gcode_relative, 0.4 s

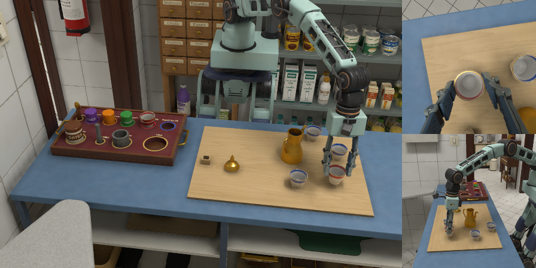R 656 343 82, 15 1 -99, 12 -99 0, 53. Base. Camera 1681 76 904, -81 -11 -58, -14 99 0

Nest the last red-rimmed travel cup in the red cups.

G91 G1 X-21.1 Y-58.7 Z60.7 A0.1 B0.2 C-4.6 S42.6
